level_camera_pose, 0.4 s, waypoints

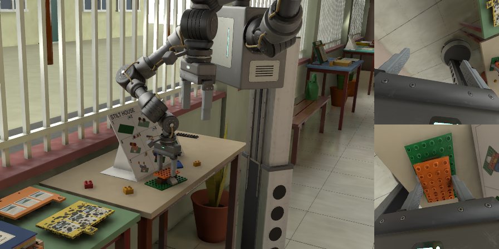R -59 675 1766, 0 100 0, -77 0 64, 62. L 31 259 1114, 0 100 0, -39 0 92, 110. Base. Camera 725, 1 26 97, 100 -4 0
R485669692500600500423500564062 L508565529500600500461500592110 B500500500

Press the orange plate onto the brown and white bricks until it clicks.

R485671691500600500423500563052
